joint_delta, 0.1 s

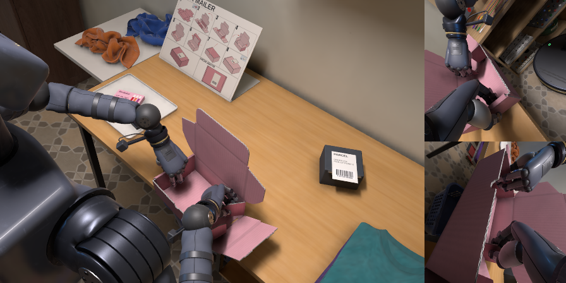R joints -6 23 -28 116 -7 -52 -23, 470 -168 822, 51 -41 -76, 63 77 1, 0, tips 16 38 124, 22 51 125, 4 49 125, -13 49 121, -28 49 109. L joints 55 30 -81 92 76 -57 -51, 463 35 822, 17 11 -98, 24 96 15, 17, tips 12 -32 124, 21 -71 129, 4 -55 123, -11 -45 57, -22 -42 51. Torso joints 752. Base. Camera -72 -449 1752, 58 37 -73, 57 -82 4

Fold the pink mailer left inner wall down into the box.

R500500500488504505502500t507525489i498487494m501489494r501497499l500500500 L504495494502483495514498t500499500i500500500m500502499r500500500l500500500 B500500500
